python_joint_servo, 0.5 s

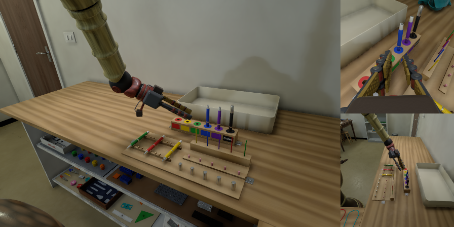R joints -16 44 38 65 -77 58 135, 744 -29 100, 34 -76 -55, -88 -47 11, 24. Torso joints 292. Base. Camera 100 -235 436, 83 35 -44, 36 -93 -7
arm.servo_j([-0.284, 0.772, 0.664, 1.143, -1.337, 1.011, 2.348])
arm.gripper.move(0.024)
torso.move(0.292)
base.move(0.000, 0.000, 0.000)

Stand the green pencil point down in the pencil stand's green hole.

arm.servo_j([-0.229, 0.682, 0.520, 1.314, -0.875, 0.705, 1.635])
